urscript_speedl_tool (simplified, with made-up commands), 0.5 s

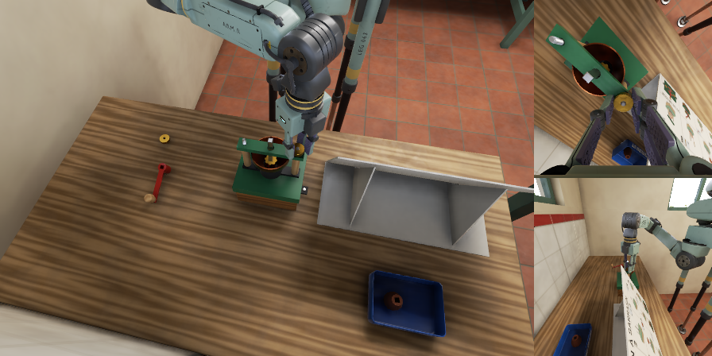R 54 520 346, 0 100 -1, 84 0 55, 28. Base. Camera 725, -2 89 46, 100 2 0

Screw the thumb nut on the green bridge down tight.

speedl(in_tool([0.000, 0.001, 0.000, 0.00, 0.01, 0.29]), a=5)
rq_move(215)
set_base([0.000, 0.000, 0.000])
